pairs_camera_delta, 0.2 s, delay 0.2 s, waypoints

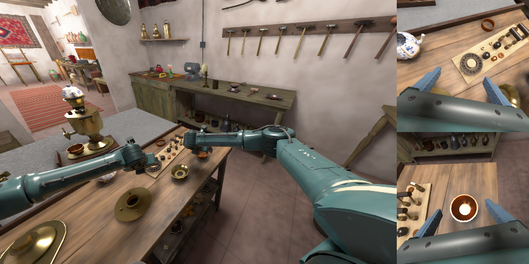R 17 92 730, 22 28 93, 94 18 -28, 100. L -244 153 600, -19 37 91, 95 -17 26, 98. Base. Head -23 33. Camera 555, 0 -84 -55

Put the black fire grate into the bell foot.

R: position x=+1 y=-1 z=+0 rotation rx=+0.3 ry=-0.6 rz=-0.3 | L: position x=+9 y=-9 z=+38 rotation rx=+3.8 ry=+0.3 rz=+1.4 | base forward=+0 left=+0 turn_left=+0.0
